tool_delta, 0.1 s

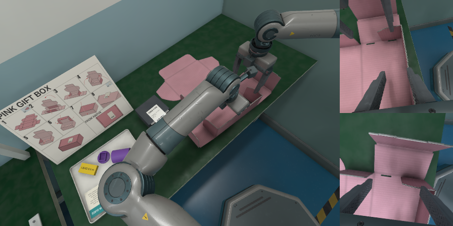R 266 596 464, 2 100 -2, 58 -2 -81, 112. L 186 576 333, 35 90 25, 58 1 -82, 50. Base. Camera 1441, -10 87 48, 99 12 0

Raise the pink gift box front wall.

R500498505502500501499 L469538501500494500500 B500500500
